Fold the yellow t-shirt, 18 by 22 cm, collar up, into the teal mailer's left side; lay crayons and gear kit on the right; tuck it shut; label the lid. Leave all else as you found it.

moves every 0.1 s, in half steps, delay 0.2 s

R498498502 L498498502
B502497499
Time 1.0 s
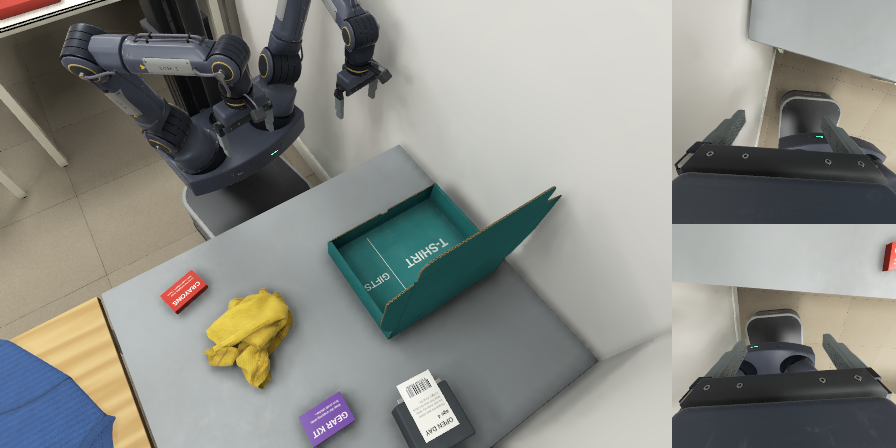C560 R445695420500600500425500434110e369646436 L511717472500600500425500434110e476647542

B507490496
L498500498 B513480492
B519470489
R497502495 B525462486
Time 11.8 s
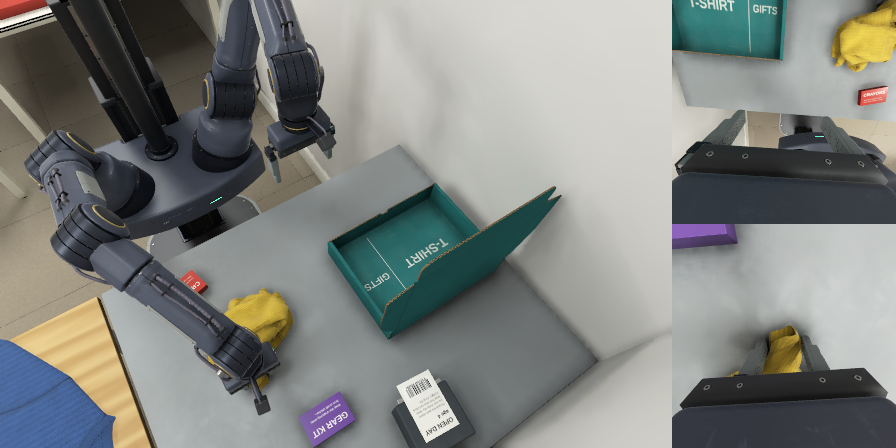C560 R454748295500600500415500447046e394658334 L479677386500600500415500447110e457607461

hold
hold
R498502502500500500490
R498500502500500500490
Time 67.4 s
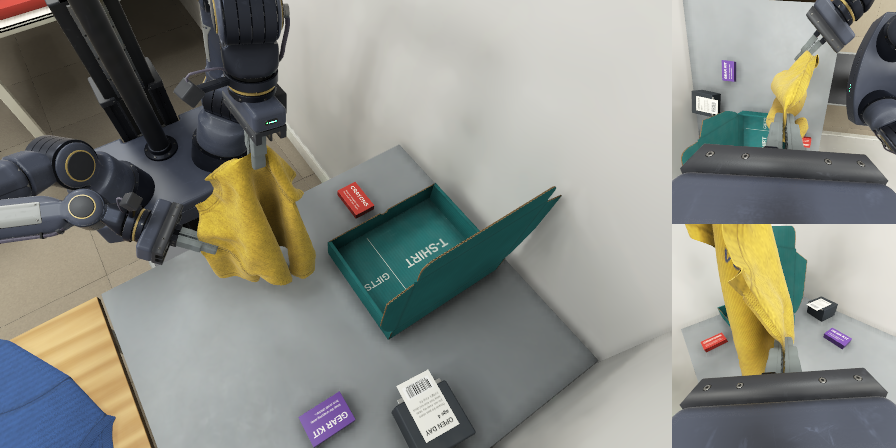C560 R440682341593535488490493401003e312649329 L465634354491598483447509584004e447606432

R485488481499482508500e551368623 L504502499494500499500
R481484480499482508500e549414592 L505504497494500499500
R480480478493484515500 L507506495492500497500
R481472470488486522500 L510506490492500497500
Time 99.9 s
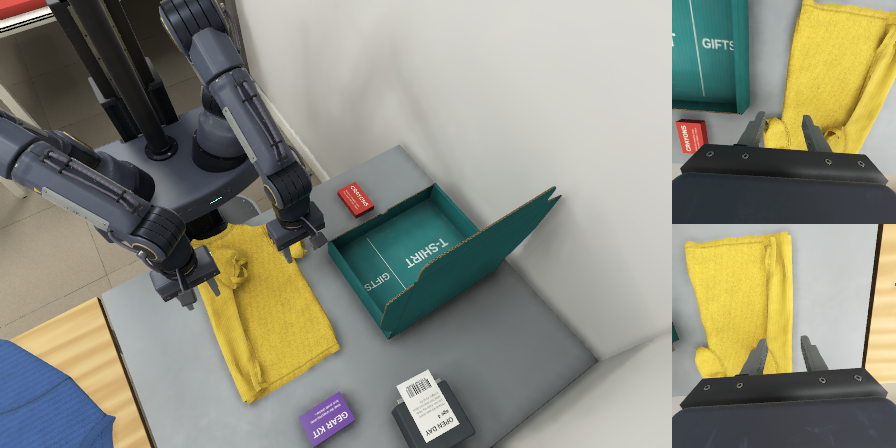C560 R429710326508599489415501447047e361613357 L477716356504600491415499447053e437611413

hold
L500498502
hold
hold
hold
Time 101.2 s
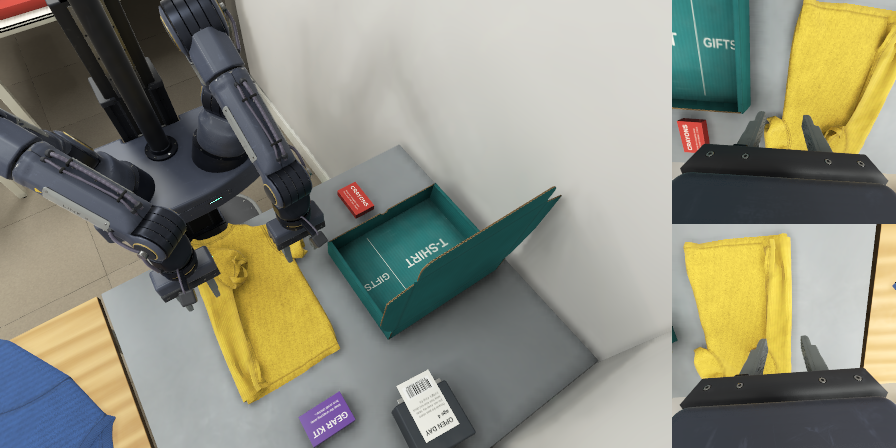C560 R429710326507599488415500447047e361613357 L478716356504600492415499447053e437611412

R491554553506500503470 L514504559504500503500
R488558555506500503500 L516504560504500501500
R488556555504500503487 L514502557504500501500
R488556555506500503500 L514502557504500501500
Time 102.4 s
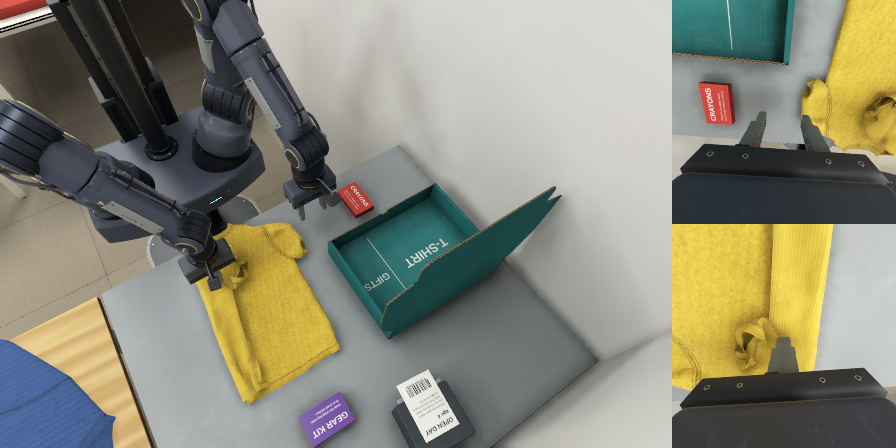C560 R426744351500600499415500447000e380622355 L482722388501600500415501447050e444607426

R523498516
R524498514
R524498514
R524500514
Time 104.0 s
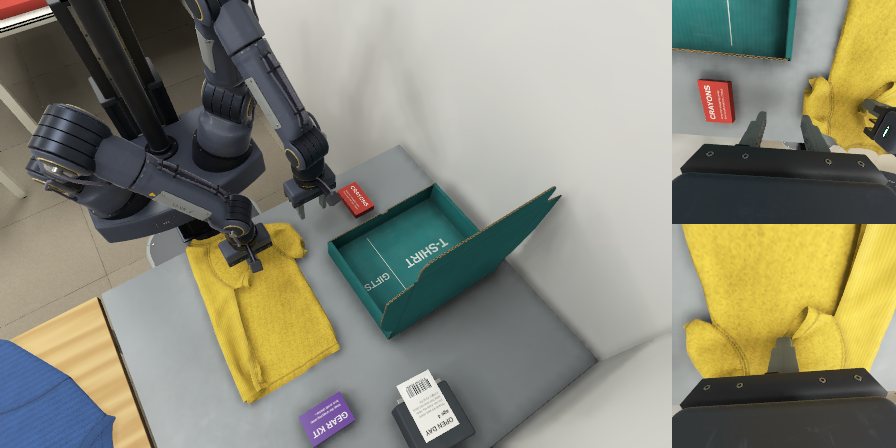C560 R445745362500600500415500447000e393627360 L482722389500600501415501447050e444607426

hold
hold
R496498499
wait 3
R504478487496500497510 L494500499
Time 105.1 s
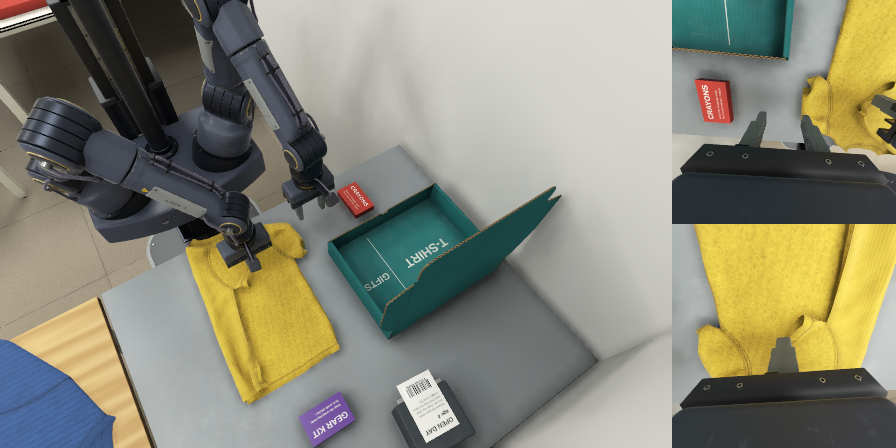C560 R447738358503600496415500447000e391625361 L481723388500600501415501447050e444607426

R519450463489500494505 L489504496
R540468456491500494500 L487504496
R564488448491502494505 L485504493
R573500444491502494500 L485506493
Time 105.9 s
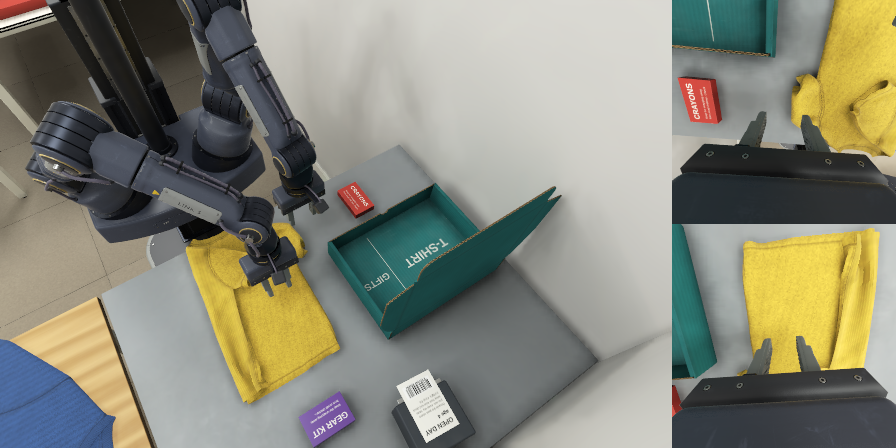C560 R467728338511598481415500448035e394627361 L476725386500600501415501447050e441607424

R573498444491502494504 L485504493e494502489
R575498444489502494500 L485506493e496502491
R570498450489500494500 L485506495e496504491
R540498469493500495500 Le497502493
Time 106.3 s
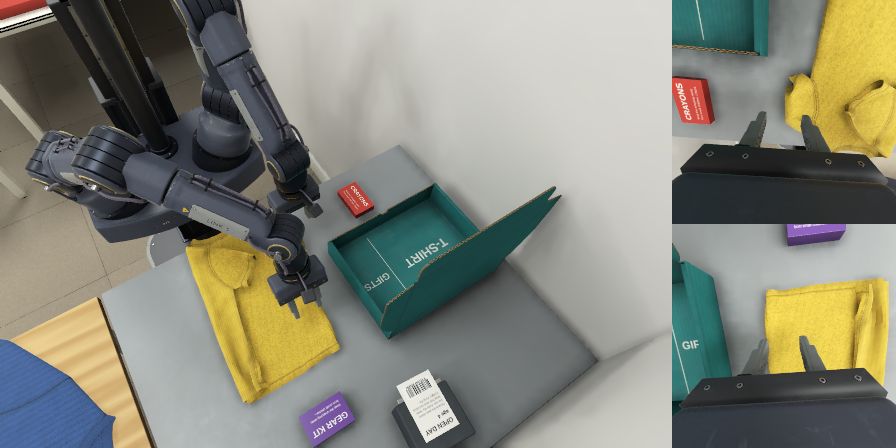C560 R484727326515595474414500450044e404638360 L473727384501600501415501447050e440608421

R512498488 L494500499
hold
R498498502
R500502502 L498502500500500500497
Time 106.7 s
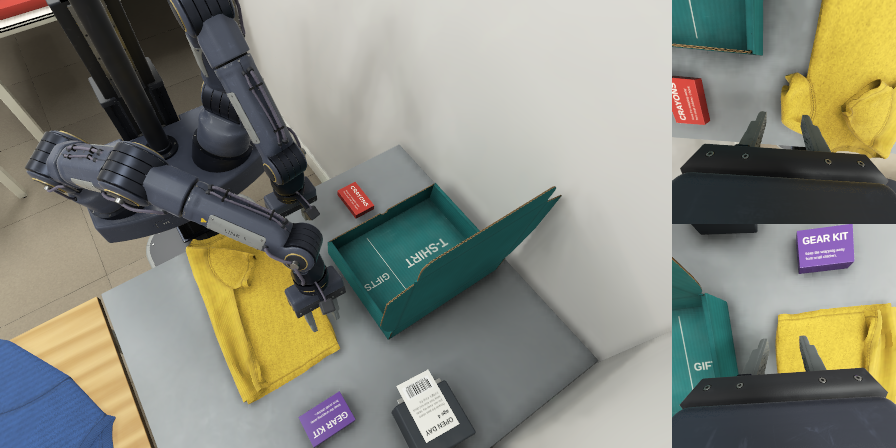C560 R491727320517594470414500450044e410647359 L471728383500600501415501447050e439608420

R504524503 L496520501
R506550503 L494538501498500502500
R506562501 L492548501
R506558503 L492546501500500500497
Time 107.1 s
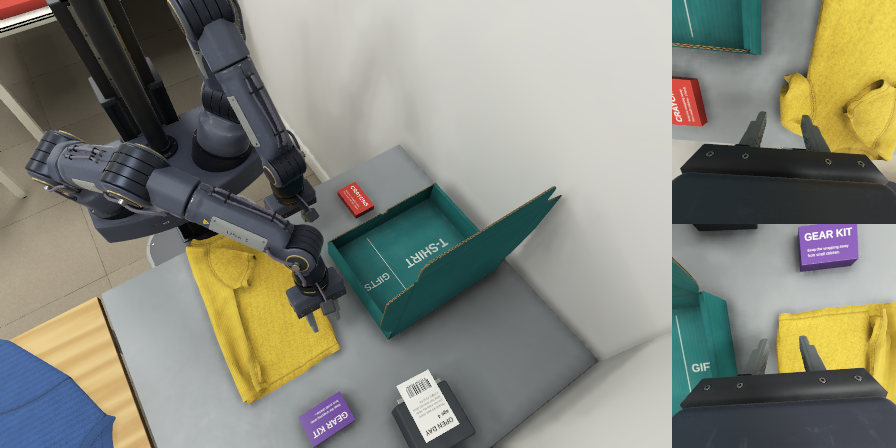C560 R492731320517594470414500450044e411648359 L471731383500600501415501447050e439609419

R504540503 L492534499
R500520502 L496522499
R498506502 L498514502
R498506502 L498512502
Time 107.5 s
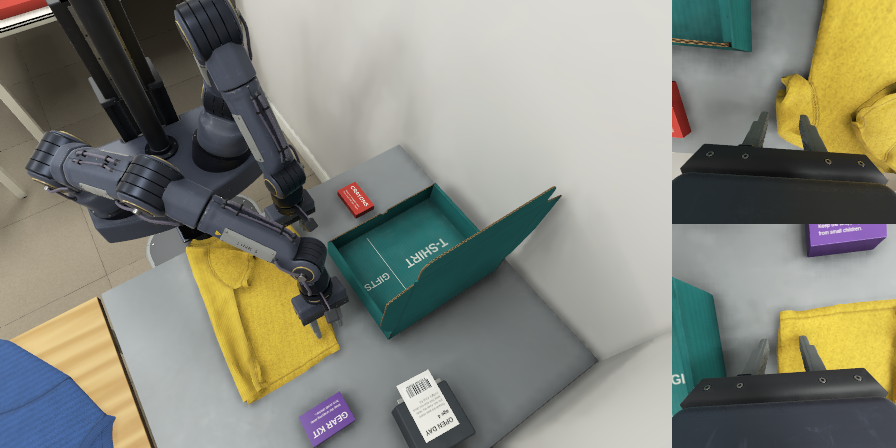C560 R493742320517594470414500450044e414655359 L470740383500600500415500447044e443613411

R498508502 L498512502
R498508502 L500512500
R498508502 L498514500
R498508502 L498514502
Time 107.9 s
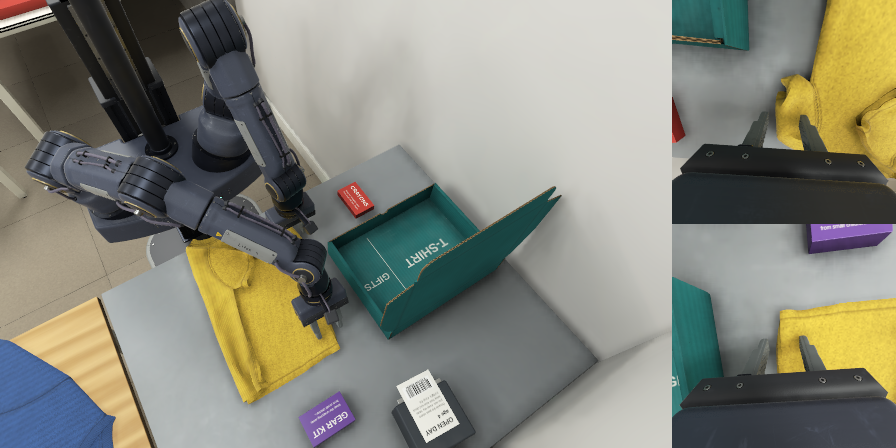C560 R493744321518594470414500450044e415656359 L470743383500600500415500447044e444614409

R498508500 L498514502
R498508500 L498512500
hold
R498502502
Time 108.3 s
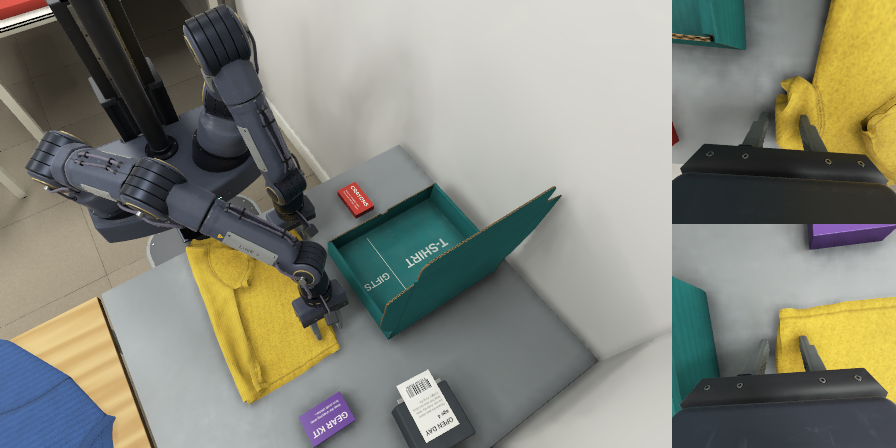C560 R493746321517594470414500450043e415657359 L470746383500600500415500447044e446616406

hold
hold
R498502502502500500493 L498500502498500500493
hold
hold
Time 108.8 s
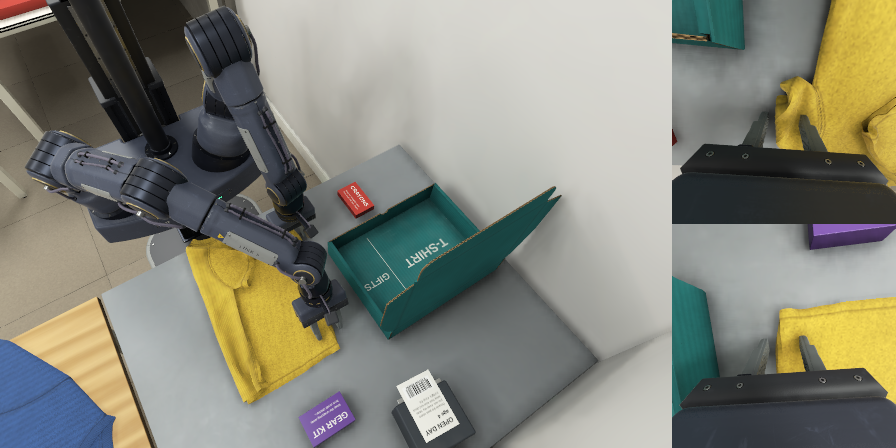C560 R493746321517594470414500450044e415658359 L470747383500600500415500447044e447617406

hold
hold
hold
R498502502500500500493 L498500500502500500492
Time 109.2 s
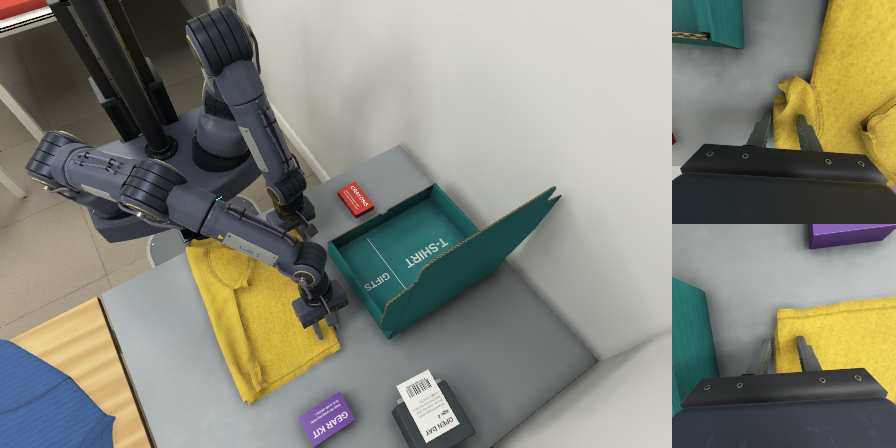C560 R493746320517594471414500450037e415658359 L469747383499600499415499447037e447616406

R494502499 L496500497
R492502499500500498490 L494500497500500498490
R491502496500500498490 L491500496500500498490
R491502496500500500492 L491500496500500498493
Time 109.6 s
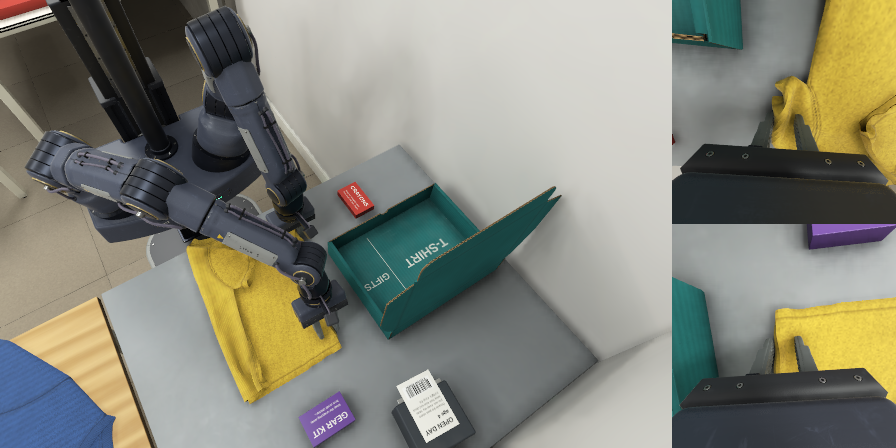C560 R493746320517594470414500450023e415658359 L469747382499600500416499447023e447617406

R489502496 L492500497
R489502496502500500495 L492500497500500500495
R489502496 L491500496
R489502496500500500495 L491500496
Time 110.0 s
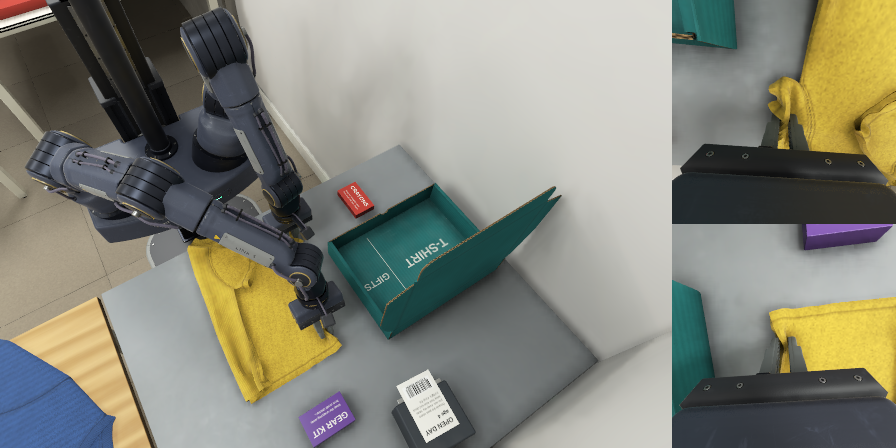C560 R491746319517594470414500450006e414656358 L468747381500600500416500447007e445617405

R489502496 L491500496
R491502496 L491502496
R492502497
R492502499 L494500499
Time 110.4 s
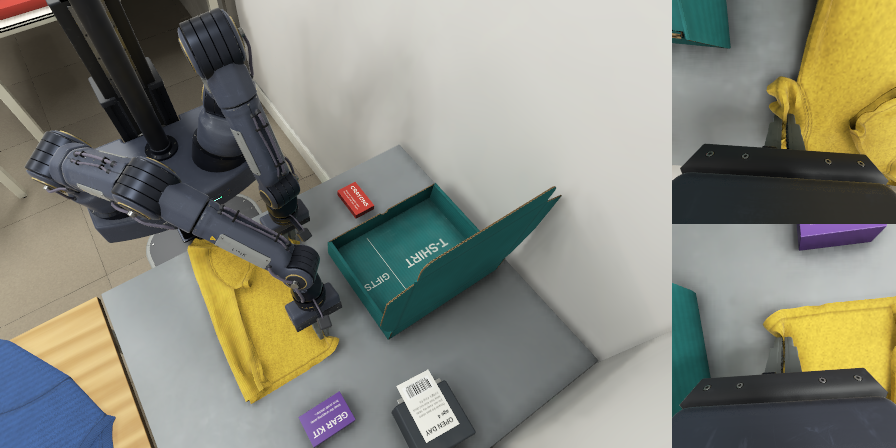C560 R490746319518594471414500449003e413655357 L466747381500600500415500447006e444617405

hold
hold
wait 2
R492494497502500498500 L492484499
R489486494503498494500 L485470493
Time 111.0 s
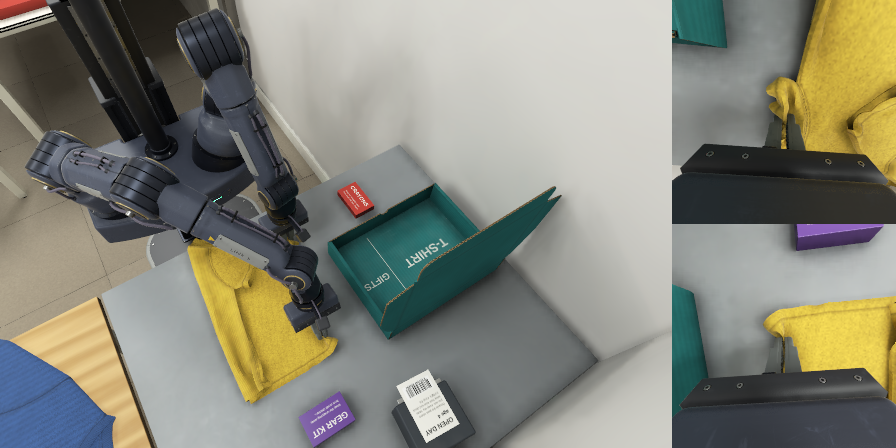C560 R489746318518594471414500449003e413654357 L465747380500600500415500447006e443617404

R487478494504498491500 L481462493500500500495
R489478496506496491500 L479462490e466484522
R487482494506496491500 L478470488498500498500e461490513
R483486491506496491500 L472476485499500494500e458492509
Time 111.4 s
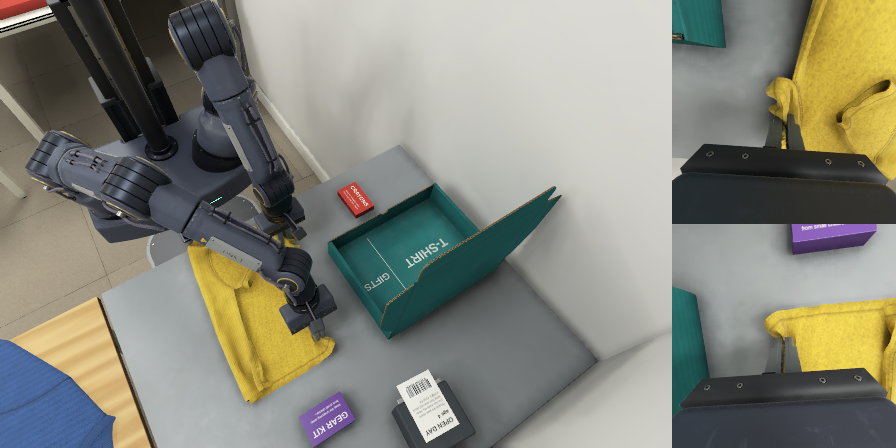C560 R488744317521594473414504449003e410651355 L463742379500600500415500447006e439614408

R483488491506496491500 L470480485501500494500e459496505
R485490493506496491500 L471482483501500494500
R483490493506496489500 L469482482499500494500
R483488493506496489500 L468484484499500494500
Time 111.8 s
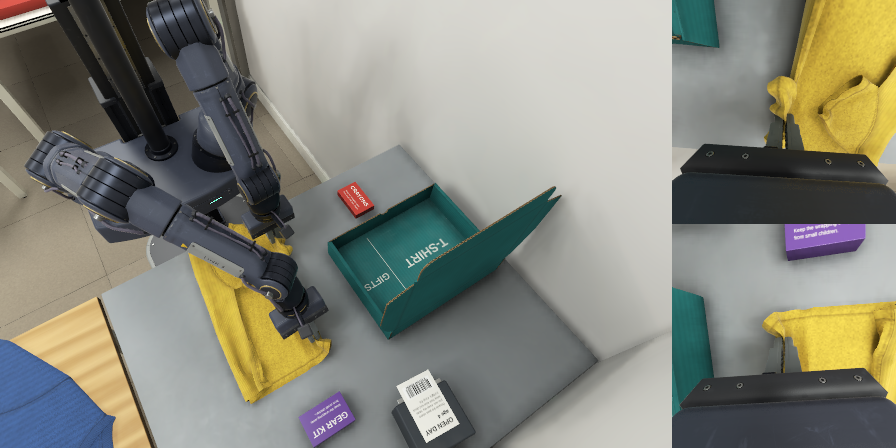C560 R485741315528593477417512446003e404647350 L458736376503600500415502447004e430612411

R483494491506496489500 L468492486501500496500
R485500493506496491500 L470502485501500496500
R485502493506496491500 L469506482501500496500
R485502495506496489500 L468506484501500496500
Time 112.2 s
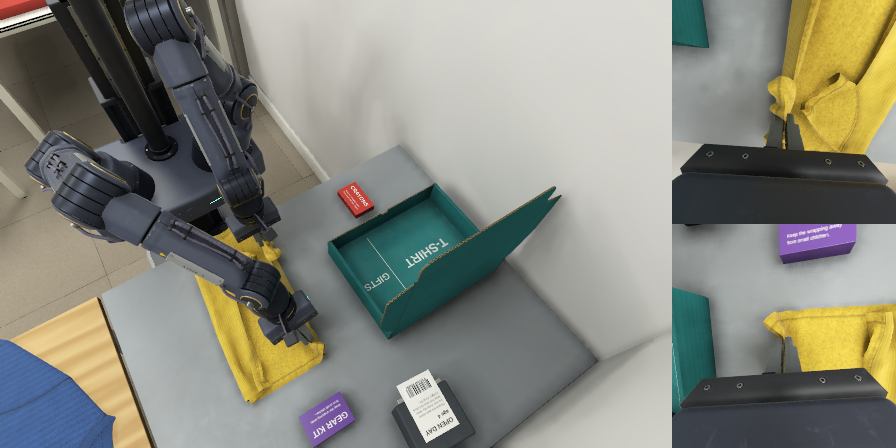C560 R481739313536592482419521445003e397644345 L451733372507600500416506446004e422612412

R485504493506496489500 L468506484501500494500
R485502493506496491500 L470508485
R487504494506496491500 L474512487501500496500
R491506496503496492500 L479516492501500496500
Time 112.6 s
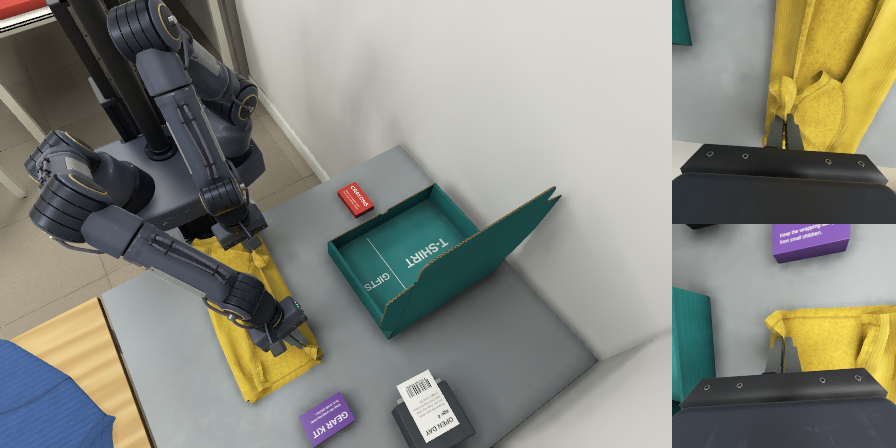C560 R478740312544589488423530443003e391644339 L445735368510599501416509447004e414614409

R492508499503496492500 L483518493
R492508499503498492500 L483518491498500498500
R491508496503498494500 L483518491499500496500
R492508499503498494500 L483516493501500496500
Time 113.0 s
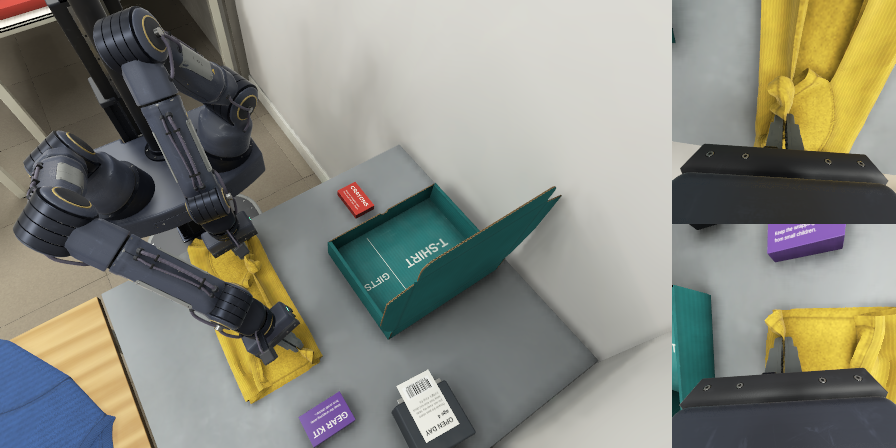C560 R476741310549587492427536442003e385646334 L440738366513599501416512447004e409618407

R494504499503498496500 L490510498
hold
hold
hold
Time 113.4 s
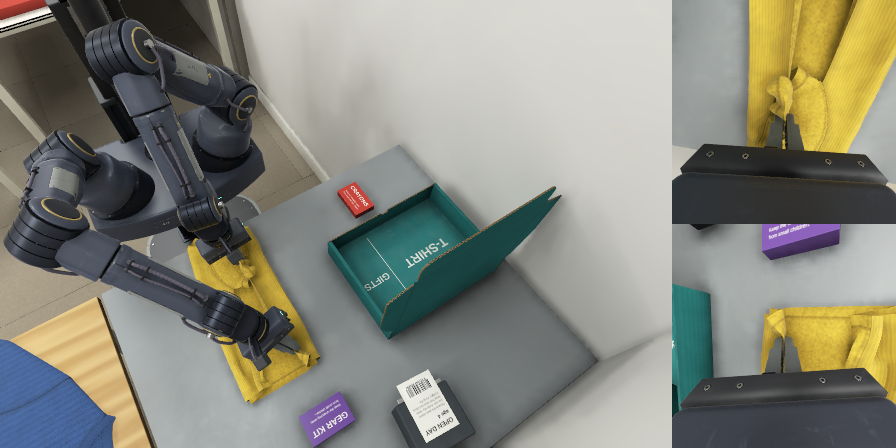C560 R474743310552585495429540442003e382648331 L437742364515599502416514447004e405621404

hold
hold
R501500504
hold
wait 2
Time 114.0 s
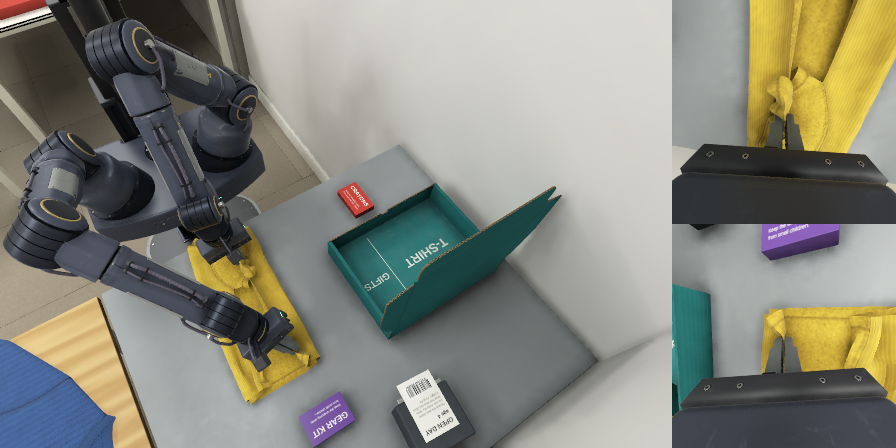C560 R475743310552585495429540442003e382649331 L437742364515599501416513447004e406621404

R496500499497502508510 L498498500498500502510
R494500499492506513512 L498498500498500502511
R494498499489508514500 L498496500497500504500
R492498499491506517515 L496496499497500504511
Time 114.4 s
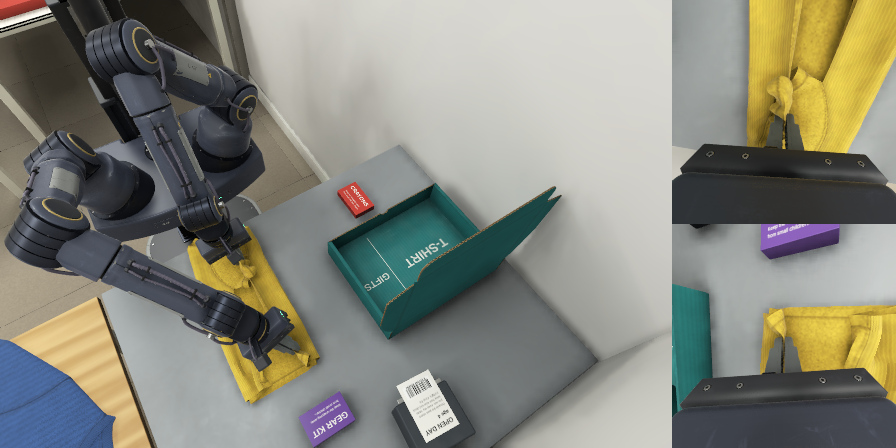C560 R474744310550586494428538442003e383648332 L437742364514599501416513447004e406620404

R492498497491506517500e528492525 L496498499497500504500
R492500497491508517507 L498498502497500504507
R492500497491508517500 L498498502497500504500
R492500499491506517500 L498496500497500504500
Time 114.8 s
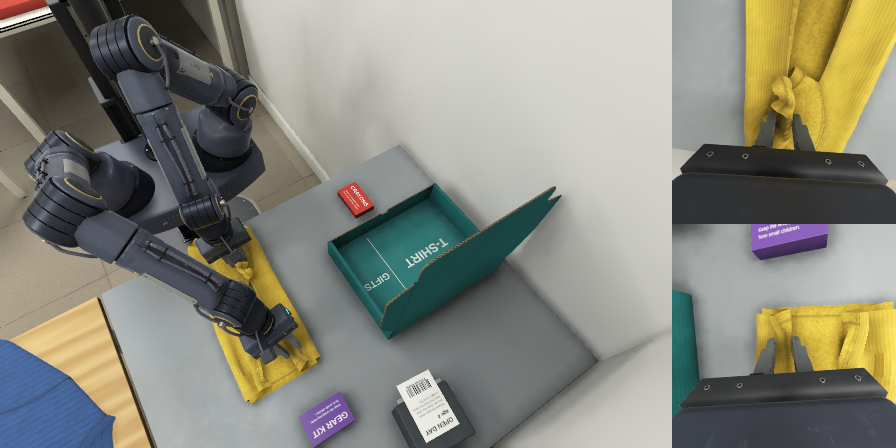C560 R473744309539591485421525444023e390644339 L436741363512599499416510447023e408619405

R489500494492504511500 L498490500497500504500
R483498491494504509500 L498482502497500504503
R479498490495504507500 L500480502
R479498490495504507500 L500480502500500502500
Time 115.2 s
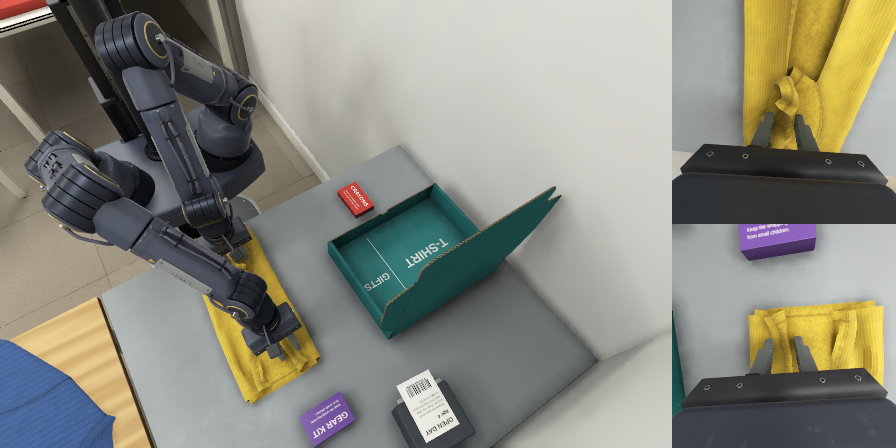C560 R471744308529593478417513446030e395643344 L436740363509600497416506446030e410618405

R480500488495502507500 L500480500499500504500
R482496489497502508494 L502480500497500504496
R478482488497502506500 L511472506499500504500
R476468488497502504487 L518464513503500505492
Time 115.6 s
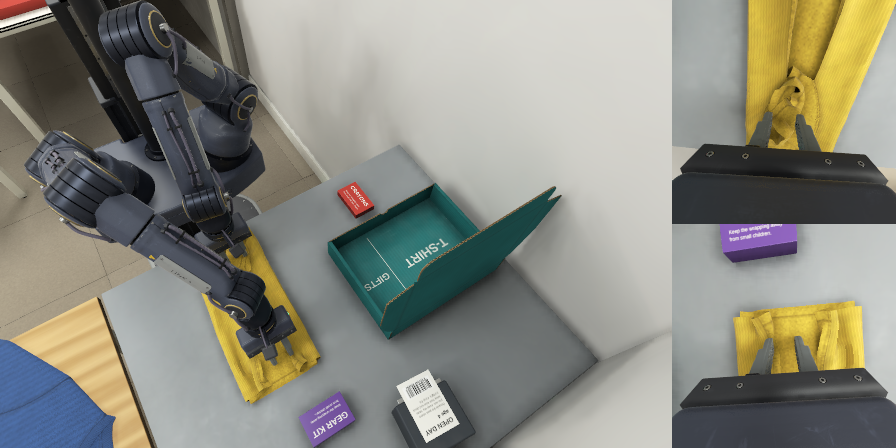C560 R467744305523594473415506448030e396642346 L436736363507600497416504446033e412615409

R474460487 L524462514503500505500
R474460487500502502480 L524462512503502505487e520486522
R476460486499502504500 L524460512503500507500
R474466485 L522464512503500507490
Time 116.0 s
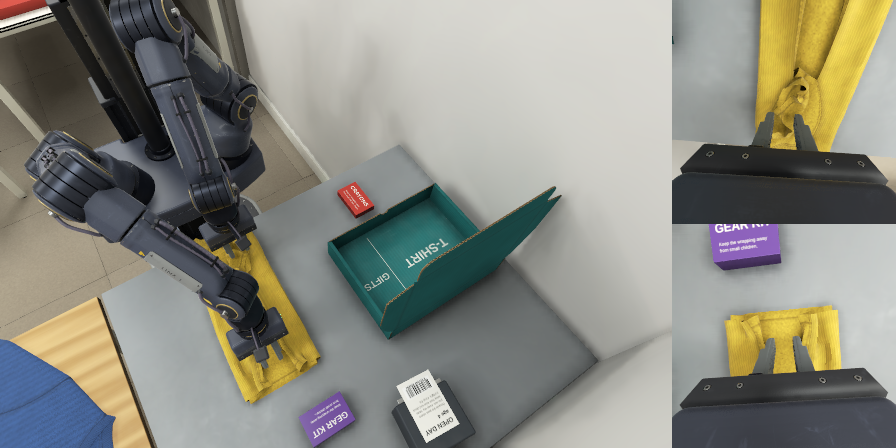C560 R462739302519594472414502449018e393638346 L439729365504600497416502446025e417611414

R467488480498500502500 L518478511
R458514474498500500491 L513492508502500500490
R453526469500500500500 L509498508
R457526470 L509500508
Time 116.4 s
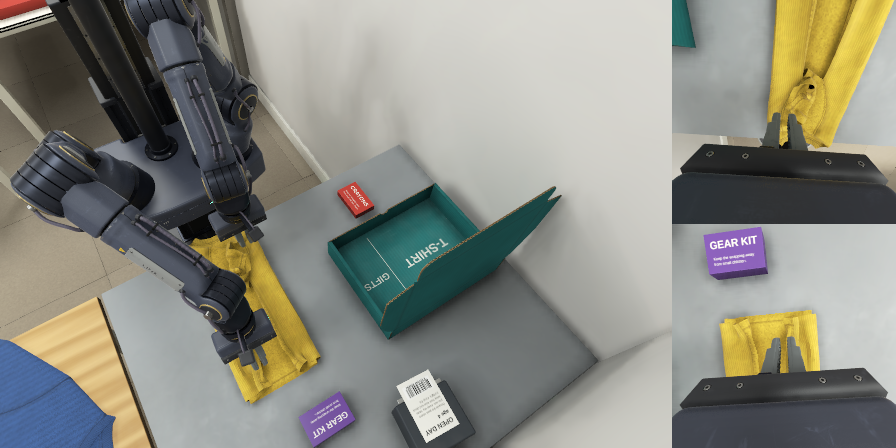C560 R456733298517594471414500450009e388634346 L444722367499600499415499447010e422609419

R473516483
hold
hold
hold
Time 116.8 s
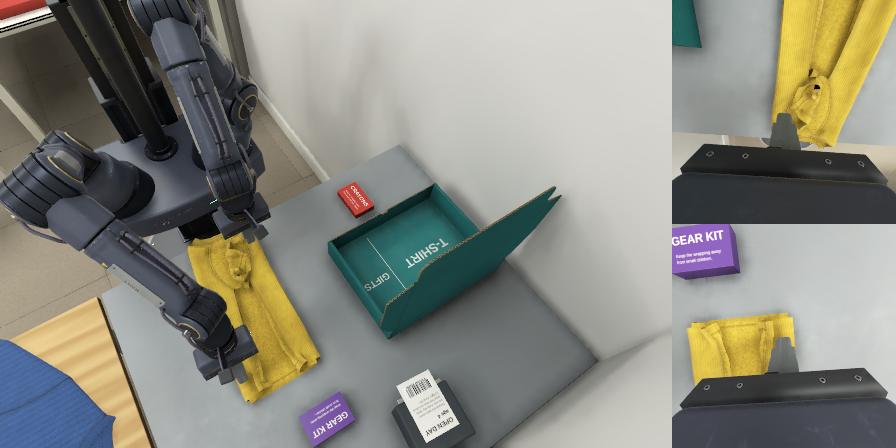C560 R448738292517594471413500450000e384635342 L446722368499600500415499447000e423608419

R500510500
R498522500
R498528502
R500524502
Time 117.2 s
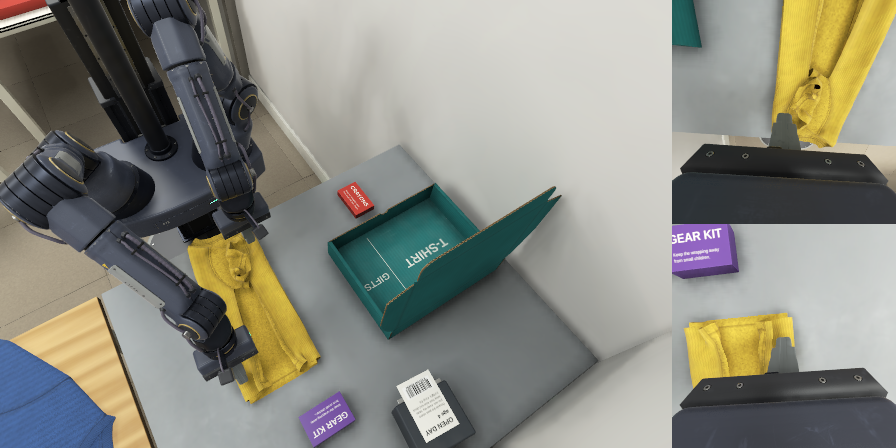C560 R448739292517594471414500450000e384636342 L446722368499600500415499447000e423608419

R507514507
R516504513
R522498514 L500498502
R522498514
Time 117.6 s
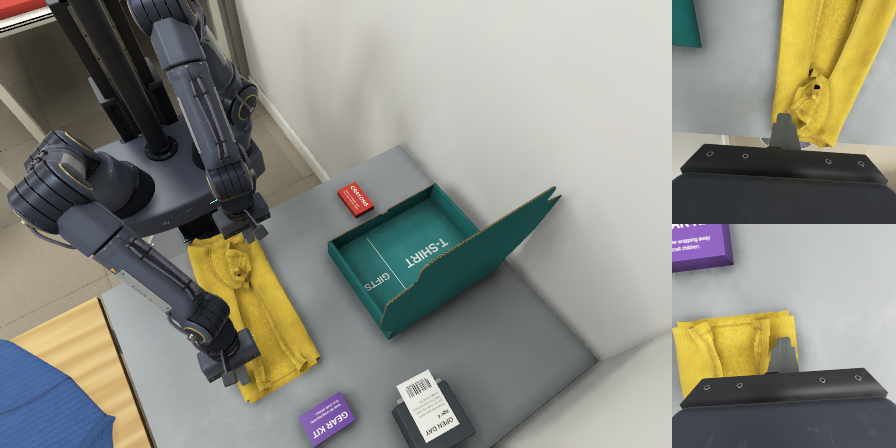C560 R449744293517594471413500450000e387638341 L446722368499600500415500447000e423608419

R520500514
R520500516
R522498516
R520498514
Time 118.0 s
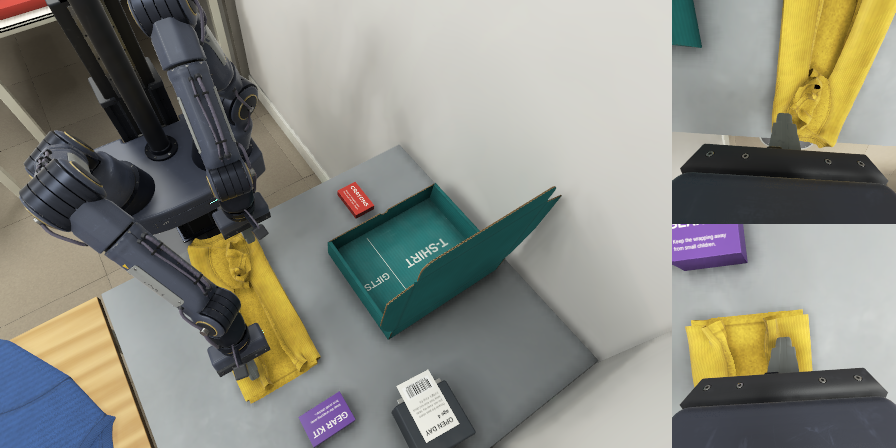C560 R453744296517594471413500450000e390639343 L446722368499600500415500447000e423608419

R520500514
R518496515500500500510
R509478518502498500507
R497458518504498501508
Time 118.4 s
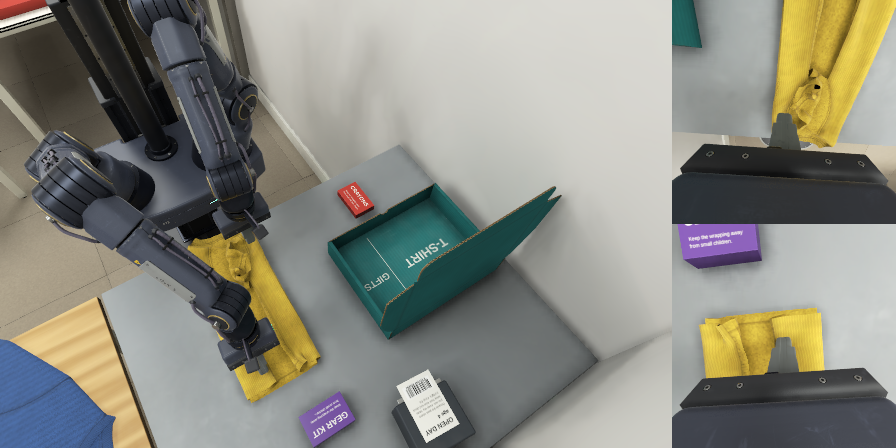C560 R458744299517594471414500450000e393640345 L446722368499600500415499447000e423608419

R493448519504498503500
R493448519504496503500e475474504
R492448521504496503506e473476501
R486450520504496503509
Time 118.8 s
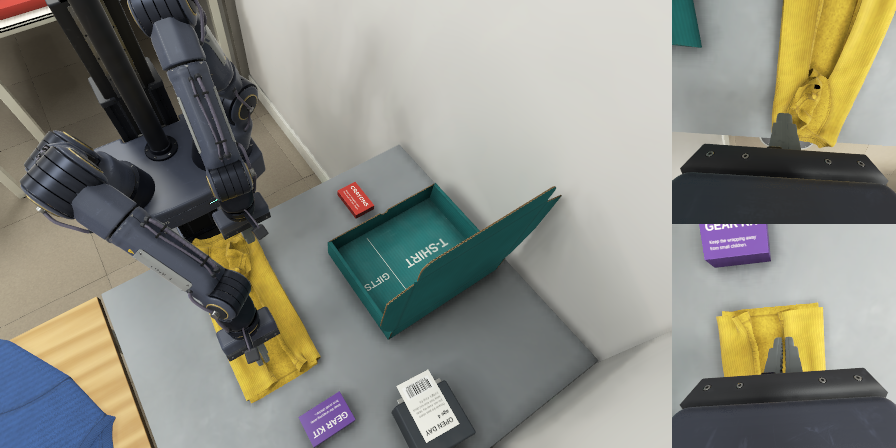C560 R458736302516595473414500448006e391636347 L446722368499600500415499447000e423608419

R465454524505486505500
R440458528507476507505
R428458528507472507500
R426458529509472508505
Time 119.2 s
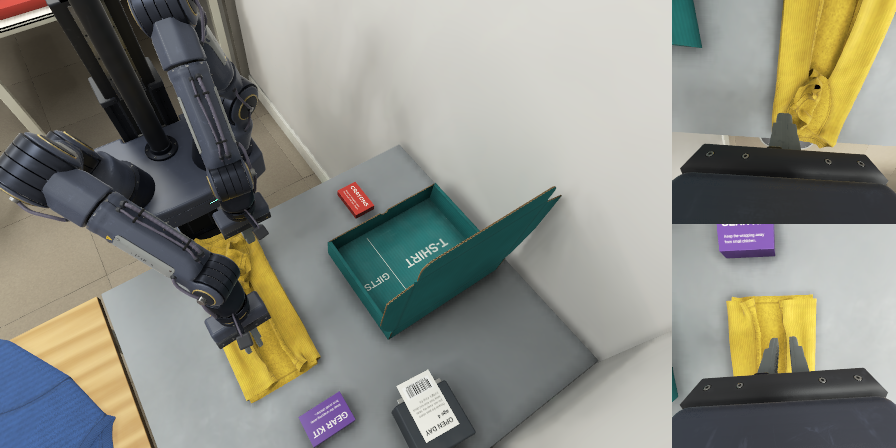C560 R452725307516596478419500442020e383630347 L446722368499600500415499447000e423608419

R425458531509472508500
R428460530507472507505
R428460530507470507500
R432462530509472508500
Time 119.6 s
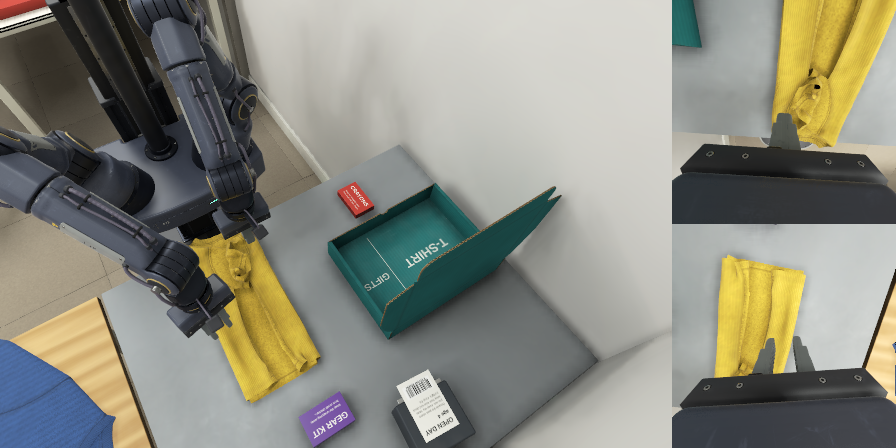C560 R437716313514598486433499426030e367621348 L446722368499600500415499447000e423608419

R458476519505484505500
R487492506
hold
hold
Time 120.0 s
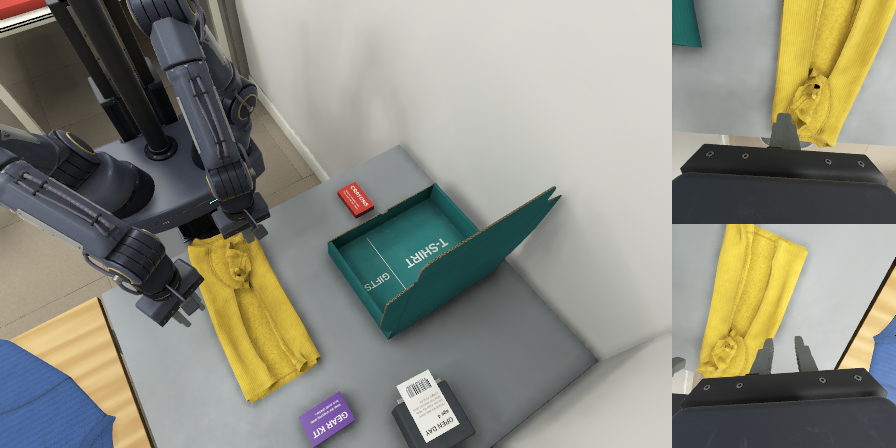C560 R425710318512599492446500416030e355616351 L446722368499600500415500447000e423608419

R481498503502494502500 L499518506
R461498501502486502503 L499538508
R453498500502484502500 L499546508
R456498498501484504505 L501546508
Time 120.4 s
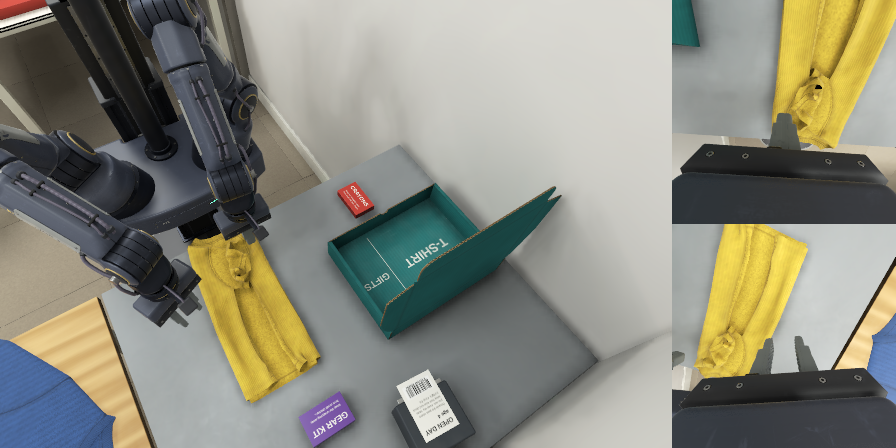C560 R423710318511599493448500414030e354616351 L446725369499600500415500447000e423609418

R455500500501486504500 L501546508500500498500
R455498500502486502500 L499542506
R455498502502484502500 L499536506
R459498503502484502503 L499530504
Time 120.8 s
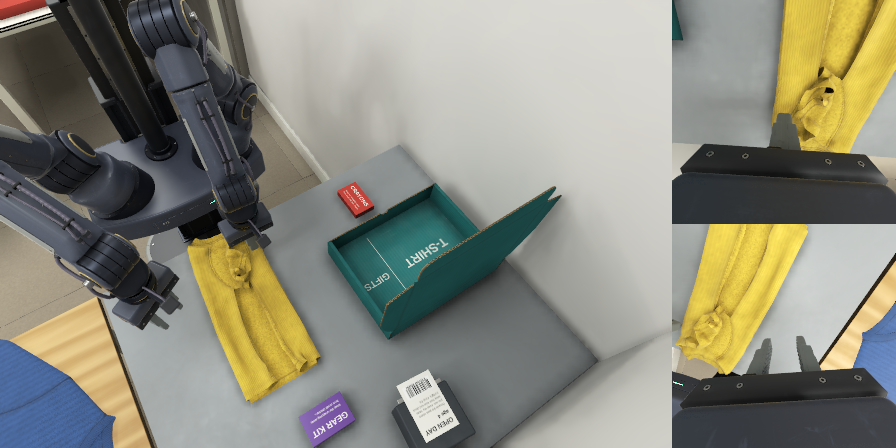C560 R413710317510599496459500409035e347615352 L446735370500600500415501447000e424612410

R461498503502484502500 L500526502
R461498503499484504500 L498524500
R468500507500486502500 L489514492
R480502511500490502500 L482504485
